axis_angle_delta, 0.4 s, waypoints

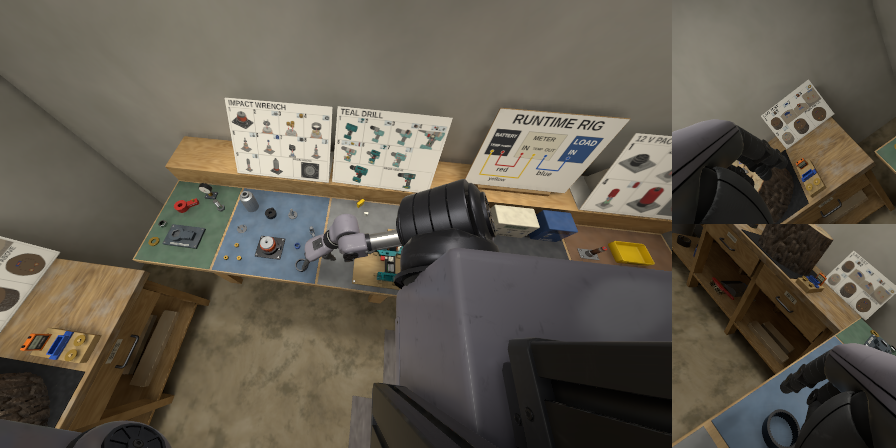R 265 -315 918, -1 2 -100, 94 34 0, 71, tips 15 -12 123, 26 105 125, 5 44 76, -11 40 66, -27 38 59. L 621 -50 1498, 0 0 -100, -100 0 0, 96, tips 15 12 123, 26 -105 124, 5 -106 125, -16 -106 122, -40 -102 103. Base. Head -83 62. Camera 168 -63 1723, 6 -46 -89, -99 -12 0

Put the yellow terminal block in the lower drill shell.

right position: -0.7 -2.6 -0.5; rotation: 0.12 0.24 0.96 9.9; gripper: 5.9; thumb: 0.0 0.9 0.1; index: -0.1 -1.0 0.1; middle: 0.0 -0.1 -0.1; ring: 0.0 0.0 0.0; little: 0.0 -0.1 -0.1
left position: 0.0 0.1 -0.1
base: 0.0 0.0 0.0
